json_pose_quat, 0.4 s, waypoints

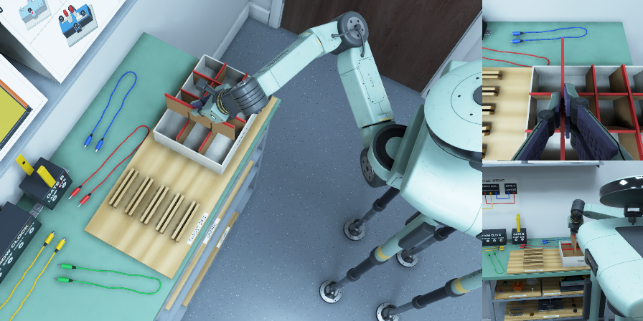R 742 80 181, 57 -3 -82, -6 -100 0, 3. Base. Camera 414 674 1489, 11 -36 -93, -91 -41 5
{"arm": {"position": [0.742, 0.080, 0.181], "rotation": [0.008, 0.953, -0.031, 0.301], "gripper": 0.003}, "base": [0.000, 0.000, 0.000]}

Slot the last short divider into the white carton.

{"arm": {"position": [0.743, 0.080, 0.171], "rotation": [0.008, 0.953, -0.028, 0.301], "gripper": 0.000}}
